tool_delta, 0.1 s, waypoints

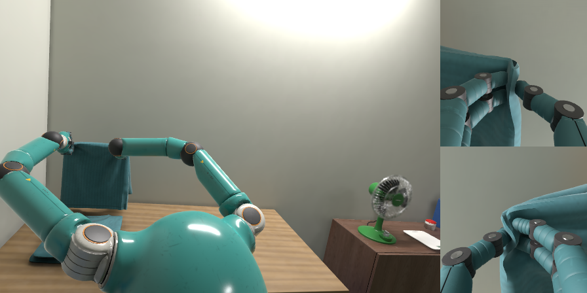R -418 318 1298, -22 26 94, 6 97 -25, 0, tips 0 -9 145, 12 7 146, -12 7 145. L -641 312 1246, -21 24 95, -6 -97 24, 4, tips 0 8 146, 12 -13 145, -12 -12 145. Base. Camera 669, 3 18 98, 99 -14 0

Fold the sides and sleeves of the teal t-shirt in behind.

R497517479504501499500t500523488i500484492m500486494 L500484484496499500496t500477487i500515494m500516493 B500501500
